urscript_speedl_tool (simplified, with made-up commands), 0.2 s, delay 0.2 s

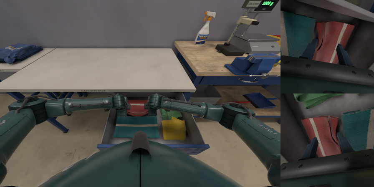R 68 536 373, -1 90 43, -1 43 -90, 54. L -104 539 373, 0 90 43, 1 -43 90, 54. Base. Head 0 46. Camera 1257, 0 72 70, 100 0 0

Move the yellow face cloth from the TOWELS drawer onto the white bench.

right: speedl(in_tool([0.008, -0.003, -0.116, 0.12, -0.01, -0.01]), a=5)
right: rq_move(131)
left: speedl(in_tool([0.004, 0.003, -0.112, -0.12, 0.00, 0.00]), a=5)
left: rq_move(131)
set_base([0.000, 0.000, 0.00])
set_head([0.00, 0.00])
